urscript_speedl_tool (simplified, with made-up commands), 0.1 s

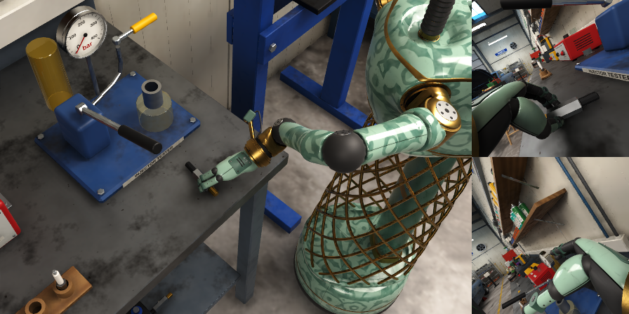R 23 645 972, -25 8 -96, -97 -9 25, 81, tips 13 -10 103, 18 89 104, 3 90 105. L -33 997 635, -50 86 0, 62 36 70, 14, tips 17 -29 103, 26 -55 105, 11 -57 105. Camera 1011, 2 82 58, 100 -2 0

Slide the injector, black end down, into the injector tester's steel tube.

right: speedl(in_tool([-0.002, 0.008, 0.004, 0.00, 0.00, 0.00]), a=5)
right: rq_move(0)
right: set_thumb([0.000, 0.000, 0.000])
right: set_index([0.000, 0.000, 0.000])
right: set_middle([0.000, 0.000, 0.000])
left: speedl(in_tool([0.016, -0.022, -0.038, -0.02, -0.02, 0.00]), a=5)
left: rq_move(255)
left: set_thumb([0.005, -0.009, -0.010])
left: set_index([0.000, 0.000, 0.000])
left: set_middle([0.001, 0.012, -0.004])
